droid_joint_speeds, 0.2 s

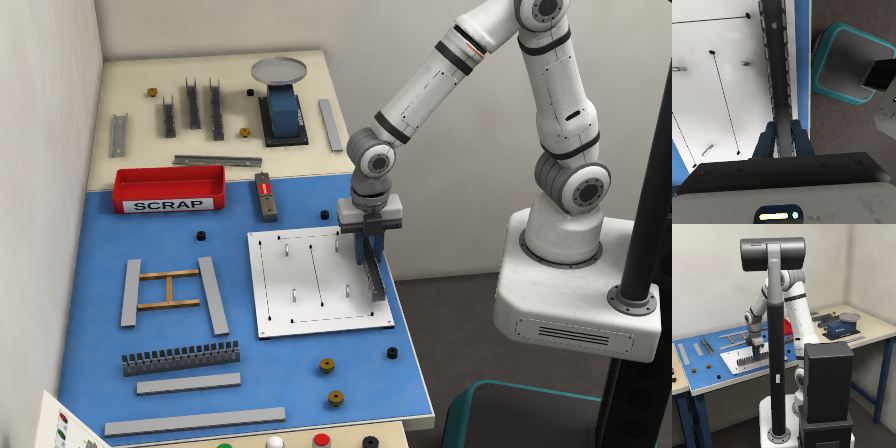R joints -33 14 123 -1 43 100, 409 223 909, 0 -1 -100, -92 -39 1, 24. Torso joints 431. Base. Camera 142 1601 1959, 19 -80 -57, -97 -24 0

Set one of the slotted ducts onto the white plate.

[0.00, 0.03, 0.01, 0.00, -0.04, 0.00, 1.00, 0.000, 0.000, 0.000, 0.00]
